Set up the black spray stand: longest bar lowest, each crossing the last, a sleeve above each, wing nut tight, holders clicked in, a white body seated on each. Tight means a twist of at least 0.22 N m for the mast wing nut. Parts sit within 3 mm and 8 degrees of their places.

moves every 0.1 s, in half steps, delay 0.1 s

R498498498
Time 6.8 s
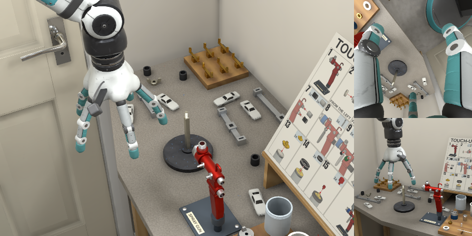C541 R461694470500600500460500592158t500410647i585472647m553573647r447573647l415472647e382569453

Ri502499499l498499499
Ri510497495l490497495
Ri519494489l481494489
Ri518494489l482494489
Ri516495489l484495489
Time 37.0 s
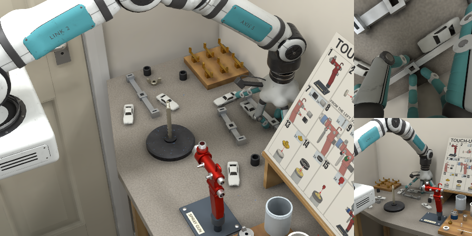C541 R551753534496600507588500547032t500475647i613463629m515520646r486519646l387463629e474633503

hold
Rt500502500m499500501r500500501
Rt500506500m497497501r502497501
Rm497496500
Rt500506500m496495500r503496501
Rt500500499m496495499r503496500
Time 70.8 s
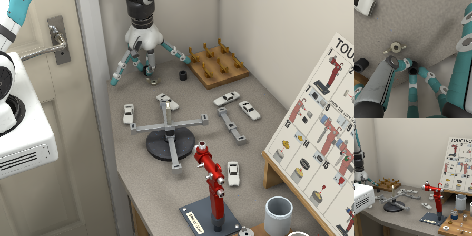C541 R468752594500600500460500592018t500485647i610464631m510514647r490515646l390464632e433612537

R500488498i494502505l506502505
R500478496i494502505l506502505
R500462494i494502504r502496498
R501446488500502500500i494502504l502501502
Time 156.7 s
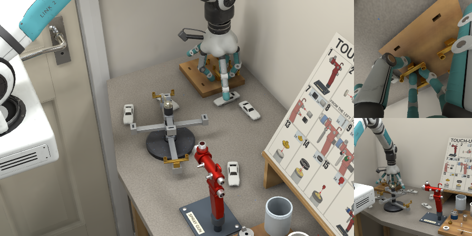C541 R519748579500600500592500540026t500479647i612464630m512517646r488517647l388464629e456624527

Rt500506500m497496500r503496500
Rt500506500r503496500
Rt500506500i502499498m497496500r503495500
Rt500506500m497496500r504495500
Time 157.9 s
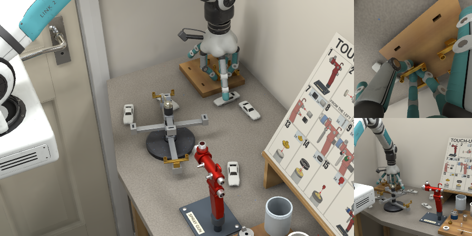C541 R519748579500600500592500540009t500488647i606466635m507511646r493511647l394466635e456623526

R498460492i494502505l506502505
R495448478500504500500i494502504l506502504
R489442451500508500500
R484448421500512500500m496491495l503501502
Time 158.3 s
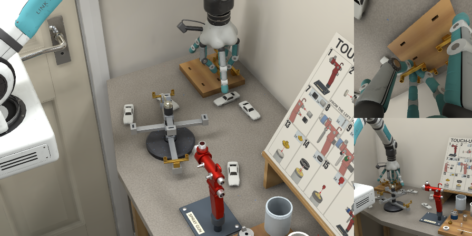C541 R518739576500600500592500538009t500488647i599468640m507511646r493511647l400468640e454618524

R478458399500514500500i496501502l505502503
R476468389500516500500i495501503r505490494
R474472385500518502500
R476474385498520502500i496501502l503501501
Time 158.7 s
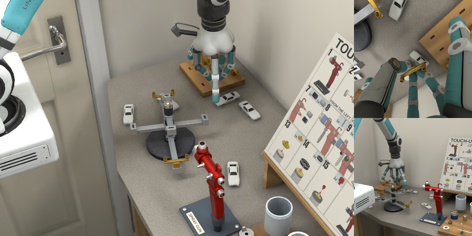C541 R513730551500600501597500526009t500488647i594469643m507511646r493511647l405470643e447601509

R476476387498518500500
R476478395498514500500l503501501
R481480411498510500500i498501501l504501502
R486486433500508500500
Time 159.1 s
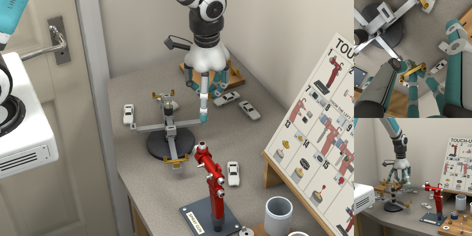C541 R508726528500600500599500515009t500488647i592470644m507511646r493511647l409471644e441592497

R492496458
R495502480
R498502492
R498498496498500500500
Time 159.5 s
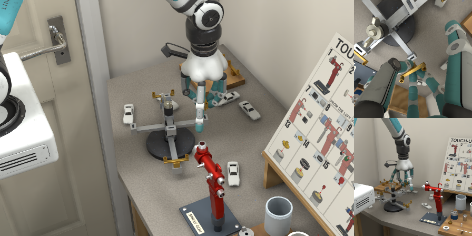C541 R507726523500600501599500513009t500488647i590471645m507511646r493511647l411471645e440591495

hold
R498498498
R500502498i499500500r504489494
R500512500498500502500
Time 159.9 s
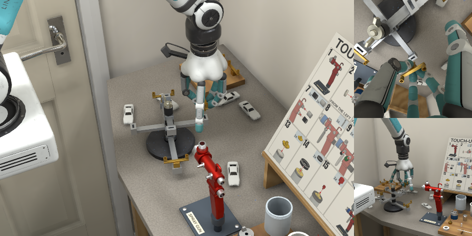C541 R507726523500600500599500513009t500488647i590471645m507511646r493511647l411471646e440591495

R500522500496500502500
R500522498498500502500
R498516498
R498510498
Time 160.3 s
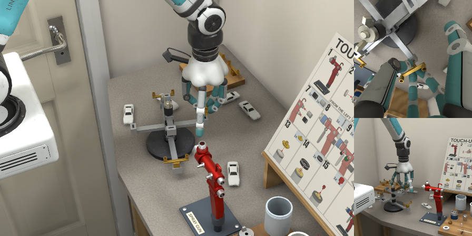C541 R507731523499600498599502513009t500488647i589471645m507511646r493510647l411471646e443594497

R498508498
R500508498m496490494
R500506498
hold
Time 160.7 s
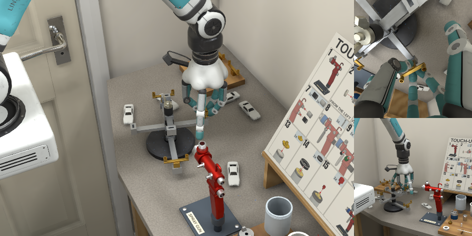C541 R507732523499600498599501513009t500488647i589471645m507510646r493510647l411471646e444594497

hold
R500506496
R500512496
R498512498
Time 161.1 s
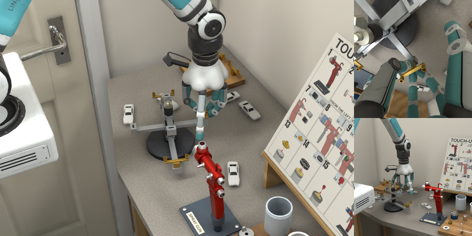C541 R507733523499600498599501513009t500488647i589471645m507510646r493510647l411471646e445595497

R498512498
Rm497491495r503490495
hold
R498500498
R498496498
hold
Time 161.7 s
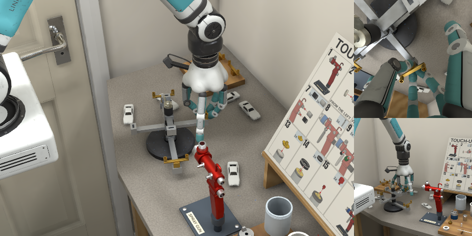C541 R507734523499600498599501513009t500487647i589471645m507510646r493510647l411471646e445595498

hold
Rt500510495m498493496r503492496
Rt500503499m499497499r501497499
Rt500499500m500501500r499500500
R500498496
Rt500499499m501500499r499501499
Rm501500499
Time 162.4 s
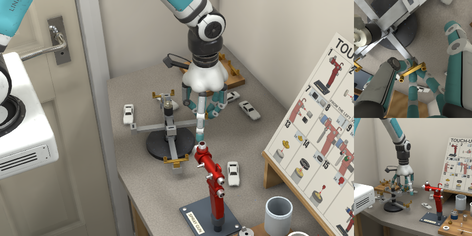C541 R507734523499600498599501513013t500485648i589471645m508512646r492512647l411471646e445595497

R498498498t500497500m502502500r498503500
Rt500493499i508498496m505506500r496505500l492497496
Ri513496492r496505500l487496492
Rt500497499i513496492l484495489
R500498498i513496491m501501501l487496491
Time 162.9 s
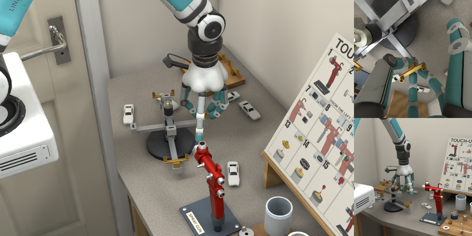C541 R507734523499600498599501513025t500479647i598468640m512517646r488516646l403468641e445595497

Ri510497493l488496491
R500496498i508497494
R498488498i505498495l495498496
R498476498
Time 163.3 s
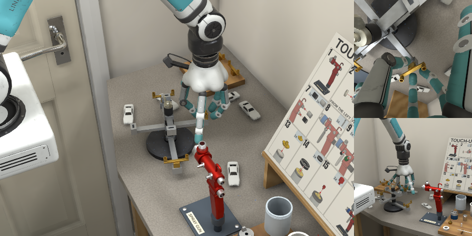C541 R507733523499600498599501513026t500479646i611464631m513517647r487517647l389464631e444595497

R498456498i501500499
R500440502
R499436524500498500500i502499498
R501446552500494500500i504499496
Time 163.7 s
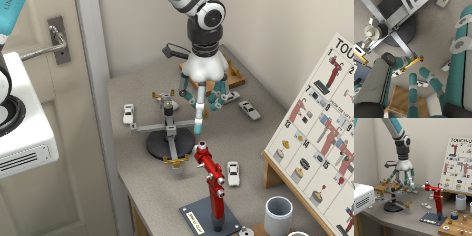C541 R507723524499600499599501513026t500479646i610464632m512517647r487517647l387463629e438590496

R503478584500492500500
R504512604500490500500
R504528612502486500500
R504530610502486500500
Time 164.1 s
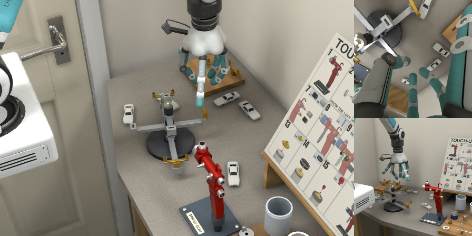C541 R508721544499600498598501520026t500479646i610464632m512517647r487517647l387463629e441595505

R502530608502486500500
R502530610504484500500
R504530610504486498500
R504530610504486498500
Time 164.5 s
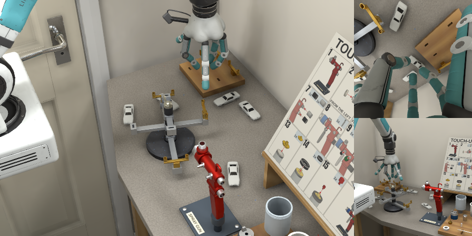C541 R509728568499600499595501531026t500479646i610464632m512517647r487517647l387463629e446606519

R504530608502488500500
R504530600502490500500
R503528582504492498500
R501526560504494498500
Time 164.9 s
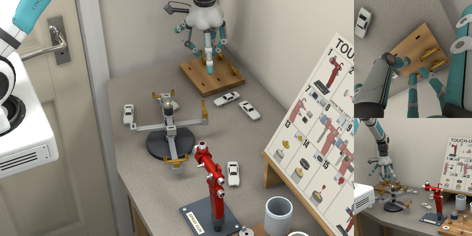C541 R510735592500600499592501539026t500479646i610464632m512517647r487517647l387463629e449620531

R500524530
R500520506
R500510498
hold
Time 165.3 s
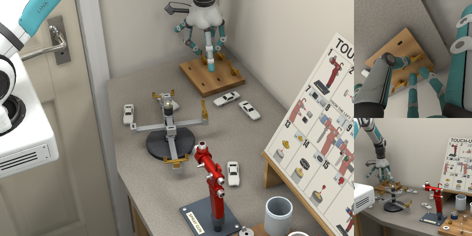C541 R510740598500600500591500541026t500479646i610464632m512517647r487517647l387463629e450625534

R498498496500500500500
hold
hold
R500506496
R500514496
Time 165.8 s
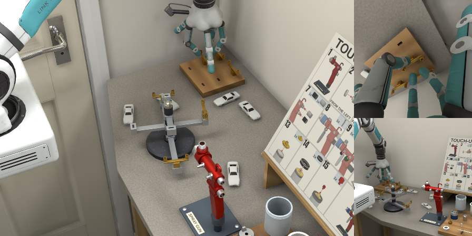C541 R510741598500600500591500541026t500479646i610464632m512517647r487517647l387463629e450625534

R500526496
R498530498
R498526498
R498518498
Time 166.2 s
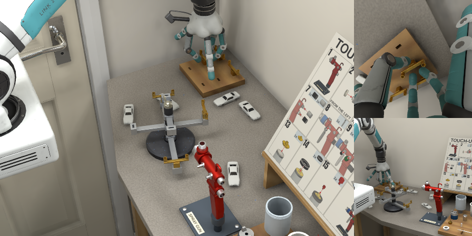C541 R510747598500600500591500541026t500479646i610464632m512517647r487517647l387463629e451629535

R500508496
hold
hold
hold
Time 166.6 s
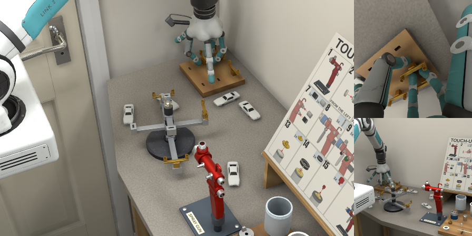C541 R510748598500600500591500541026t500479646i610464632m512517647r487517647l387463629e451629536

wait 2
Rt500503500i503499497m498497500r502497500
Rt500504500m497496500r503496500
Rt500504500m497496500r503496500
Rt500504500m497495500r503496500
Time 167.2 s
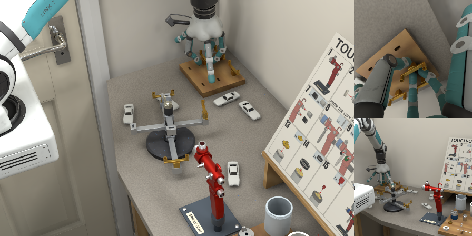C541 R510748598500600500591500541018t500483646i611464631m510514647r490514647l387463629e451629536

Rt500504500i502499498m497495500r503496500
Rt500504501m496495500r503496500
Rt500503500m499499499r503495499
Rt500502499m498498498r501498499
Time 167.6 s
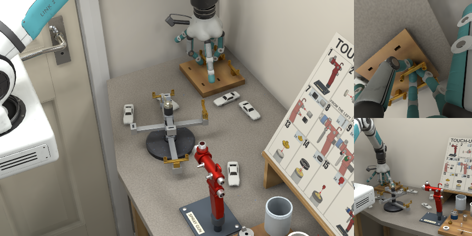C541 R510748598500600500591500541011t500486648i611464631m508511648r492511648l387463629e451629536

Rt500506496i501500499m496494496r503496497l501500501
Rt500509494i497501502m494491495r505493495l504501504
Rt500511493i494502505m493490494r506492494l507503506
Ri493502505l507503506
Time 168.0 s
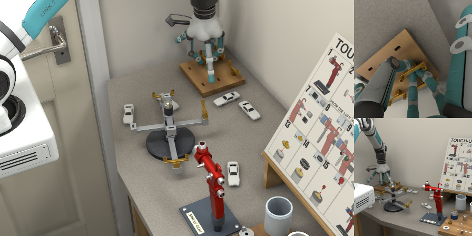C541 R510749598500600500591500541009t500487646i606466635m507510647r493510646l391464633e451629536

R498492498i496501503m494491495l506502505
R498484498i498501501l506502505
R498474492m495491494l506502504
R495464480
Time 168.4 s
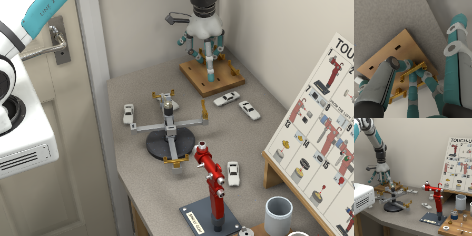C541 R510746597500600500591500541009t500487646i597469642m507510647r493510646l398467639e450627535

R490458459i502499498l503501502
R482454431l505501503
R477454409
R474452399
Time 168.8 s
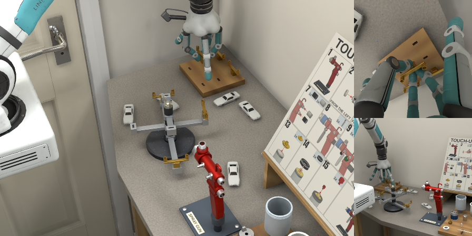C541 R506737584500600501591499541009t500486646i595469643m507509647r493510646l404469642e447613526

R474450395
R472450395498496502500t500511494m495491495r504492496l502501501
R472450395498484502500
R474450395498466500500
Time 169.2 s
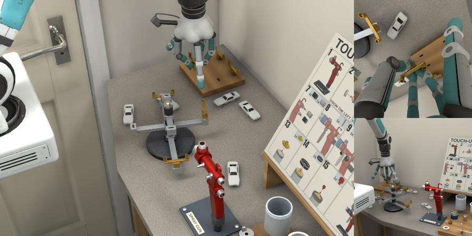C541 R501726561500600501589500545009t500486646i595469643m507510647r493510647l407469643e440598512

R474450395500452500500r504492495l502501501
R474450395500442500500
R474450393498434500500
R474450393498430500500
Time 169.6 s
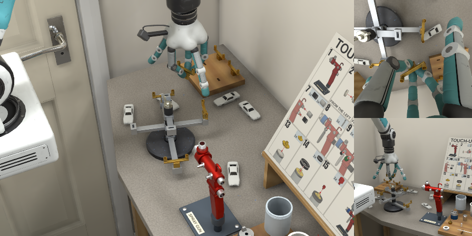C541 R495716539501600501563499578009t500486646i595469643m507509647r493510646l408470644e429586497

R474450395498428502500
R474452395498428500500
R474468397498434500500
R474494401498442500500
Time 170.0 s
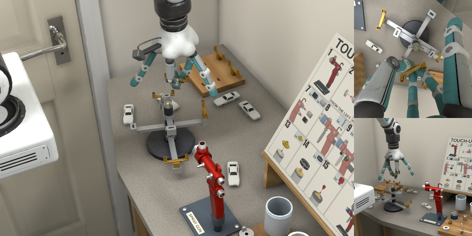C541 R489707516500600501516499599009t500486646i595469643m507509647r493510646l408470644e416580485

R482522423498454500500
R489544455498466500500
R497550480498478500500
R500536492498490500500
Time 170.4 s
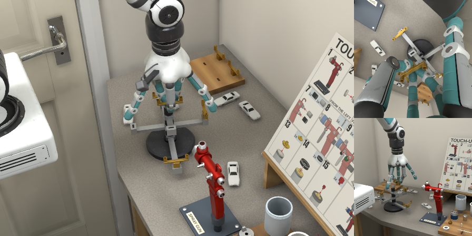C541 R487715505500600501489499599009t500486646i595469643m507509647r493510646l408470644e417580484

R498518496
R498506498m496491494l502500500
hold
Rl502501501
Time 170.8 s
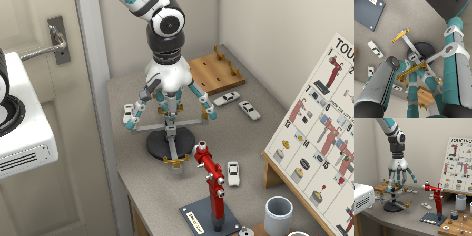C541 R486717505500600500487500599008t500486646i595469643m507509647r493509646l410471645e419581484

hold
R500504500500502500500
R498514500498506500500
R496520500498506500500
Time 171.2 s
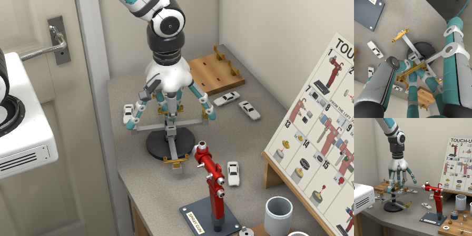C541 R486719505500600500490500599008t500486646i595469643m507509646r493509646l411471645e421581485

R498520500
R500516498
R498510498
R498508498m497491495
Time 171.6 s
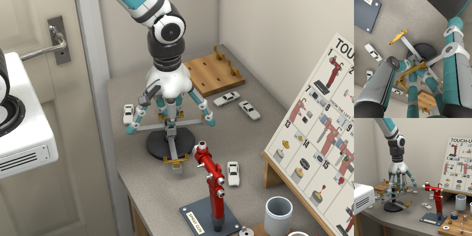C541 R486723506500600499491501600008t500486646i595469643m507509646r493509646l411471645e424582486

R498508498
R500506498
hold
hold
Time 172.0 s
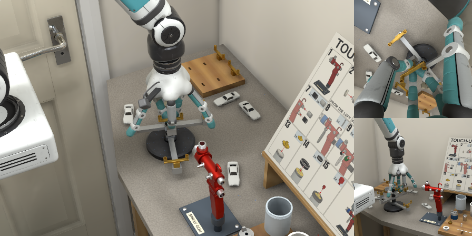C541 R486724506500600499491501600008t500486646i595469643m508509646r493509646l411471645e425583486

hold
R498506498
R498510498
R498512498
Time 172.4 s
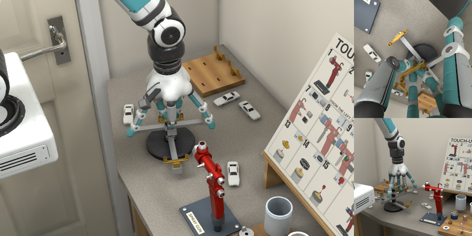C541 R486725506500600499491501600008t500486646i595469643m508509646r493509646l411471645e425583486

R498512498
R500510498
R504506498
R506504498r502492496
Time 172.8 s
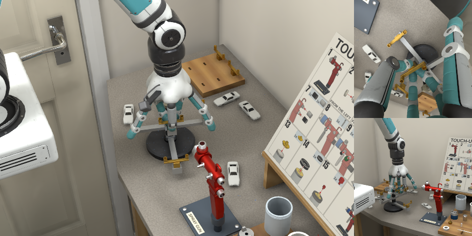C541 R487726506500600499491501600008t500486646i595469643m508509646r494509646l411471645e427583487

R508504500
hold
R504504498
R500502498
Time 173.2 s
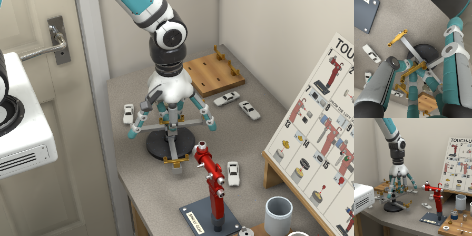C541 R487726506500600499491501600008t500486646i595469643m508509646r494510646l411471645e427584487

R496498498
R496496498
R498496498
hold
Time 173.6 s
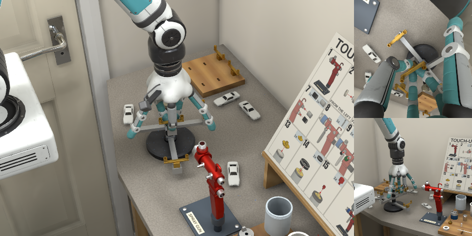C541 R487726506500600499491501600009t500486646i595469643m508509646r493510646l411471645e426583487

hold
Rt500506497i503499499m498496498r501496498
Rt500501500i501500500m500499500r501500500
Rt500499500m501500500r500501500
Ri498501501m501500500r499500500
Rt500499499m501501499r499500499
